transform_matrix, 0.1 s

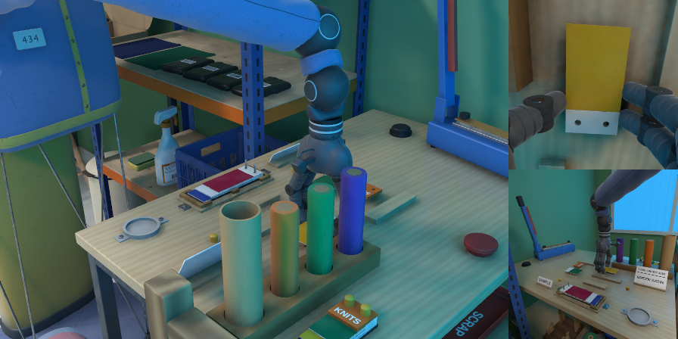R 875 90 23, 0 0 -100, -99 11 0, 53, tips 0 -38 177, 15 37 178, -15 37 178. Camera 1415 -709 603, -60 67 -44, 75 66 -2
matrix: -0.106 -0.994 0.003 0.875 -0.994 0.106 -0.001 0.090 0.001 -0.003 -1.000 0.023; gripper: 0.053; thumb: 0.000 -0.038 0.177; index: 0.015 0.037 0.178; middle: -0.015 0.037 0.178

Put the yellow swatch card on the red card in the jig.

matrix: -0.106 -0.994 0.003 0.875 -0.994 0.106 -0.001 0.090 0.001 -0.003 -1.000 0.026; gripper: 0.037; thumb: 0.000 -0.026 0.174; index: 0.015 0.029 0.176; middle: -0.015 0.028 0.176
